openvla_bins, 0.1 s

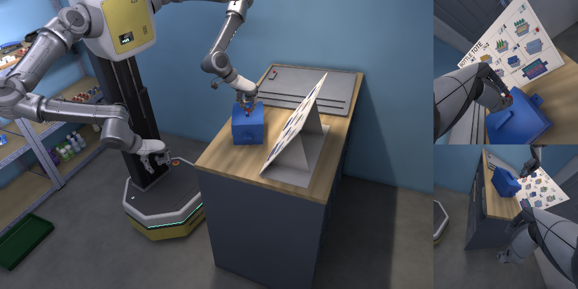R -208 78 1129, 11 78 62, 86 -39 34, 31, tips 13 18 134, 16 83 135, 7 47 80, -11 44 71. L 130 -150 1280, 14 68 72, -96 -10 28, 0, tips 17 -39 134, 18 -63 135, 7 -48 68, -11 -46 60. Base. Camera 1700, -11 -78 -62

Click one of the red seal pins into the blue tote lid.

128 128 128 128 128 128 76 128 128 128 128 128 128 128 128 128 128 128 128 126 140 127 128 129 129 0 128 128 128 128 128 128 128 128 128 128 128 128 128 128 128
